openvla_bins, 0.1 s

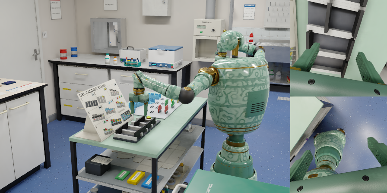R 599 -197 2508, 0 96 28, 86 -14 48, 110. L -37 96 1882, -1 96 27, 90 13 -42, 74. Base. Camera 741, 0 -96 -28

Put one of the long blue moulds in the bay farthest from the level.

128 128 128 128 128 128 255 128 123 145 128 128 128 172 128 128 128
